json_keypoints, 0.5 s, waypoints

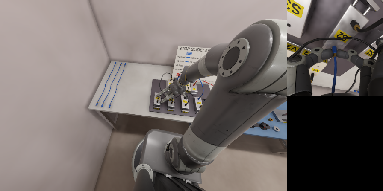R 478 44 889, 12 14 -98, -57 82 5, 6, tips 0 -17 158, 30 106 170, 0 13 160, -30 108 170. Base. Head 13 57. Camera 9 172 1545, 53 12 -84, 22 -98 0
{"arm": {"points": [463.9, 27.1, 1007.4, 485.7, 33.3, 888.9, 471.0, 54.6, 890.1], "thumb": [0.0, -16.6, 157.8], "index": [30.3, 106.2, 170.4], "middle": [0.0, 12.5, 160.0], "ring": [-30.3, 107.8, 170.2]}, "base": [0.0, 0.0, 0.000], "head": [0.220, 0.997]}

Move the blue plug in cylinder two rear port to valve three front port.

{"arm": {"points": [463.1, 29.0, 1037.9, 484.1, 36.3, 919.6, 472.8, 52.8, 920.3], "thumb": [0.0, 2.4, 145.9], "index": [30.3, 95.4, 176.2], "middle": [0.0, -15.0, 140.7], "ring": [-30.3, 99.5, 174.2]}, "base": [0.0, 0.0, -0.001]}
